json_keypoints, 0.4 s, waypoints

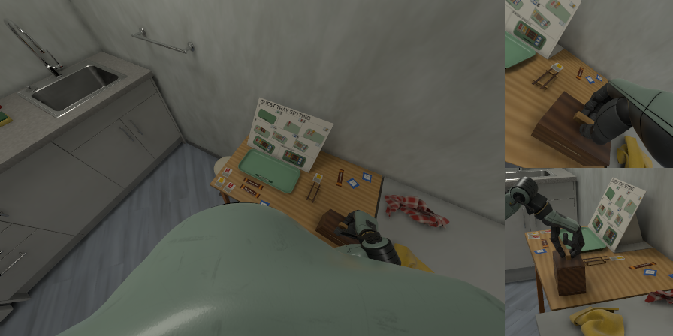R 178 -435 125, 2 -1 -100, 69 -72 2, 14, tips 19 39 148, 31 72 150, 8 72 150, -14 51 67. Base. Camera 97 -13 858, 51 -10 -85, -18 -98 0
{"arm": {"points": [176.1, -434.5, 245.1, 166.3, -422.8, 124.8, 190.2, -447.7, 125.4], "thumb": [19.4, 38.6, 148.2], "index": [30.8, 72.2, 149.9], "middle": [8.2, 72.2, 149.9], "ring": [-14.2, 51.4, 67.5]}, "base": [0.0, 0.0, 0.000]}

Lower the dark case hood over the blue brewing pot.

{"arm": {"points": [176.2, -434.4, 263.6, 158.0, -414.1, 143.1, 198.6, -456.2, 144.1], "thumb": [19.4, 25.8, 148.3], "index": [30.8, 85.8, 149.9], "middle": [8.2, 85.0, 149.9], "ring": [-13.2, 48.7, 75.3]}, "base": [0.1, 0.0, 0.001]}
